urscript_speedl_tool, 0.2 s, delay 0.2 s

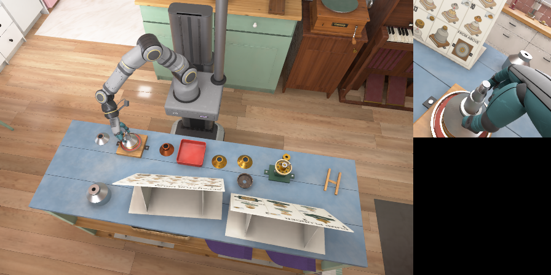R -398 1103 655, 36 93 -3, -9 0 -100, 28, tips 12 11 105, 12 67 105, 5 36 62. Base. Camera 1203, -1 86 51, 100 1 0

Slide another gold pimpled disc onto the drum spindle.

speedl(in_tool([0.143, 0.022, 0.006, 0.06, 0.01, -0.14]), a=5)
rq_move(162)
set_thumb([0.000, 0.000, 0.000])
set_index([0.000, 0.000, 0.000])
set_middle([0.000, 0.000, 0.000])
set_base([0.000, 0.000, 0.00])
